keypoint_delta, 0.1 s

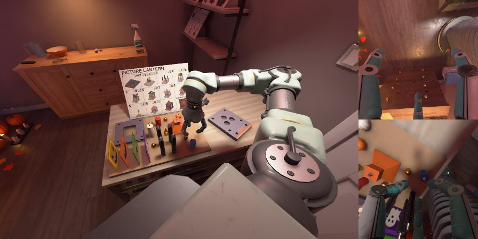R 58 471 391, 0 100 1, 27 1 -96, 46, tips 0 -31 147, 27 15 147, -26 15 147. L -567 372 -187, 0 100 0, 76 0 65, 142, tips 0 82 147, 71 -41 147, -71 -41 147. Base. Head -40 46. Camera 609, 0 72 70, 100 0 0

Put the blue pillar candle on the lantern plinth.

R515533488498500502502499493t500499500i500500500m500500500 L500500500500500500500500500 B500500500
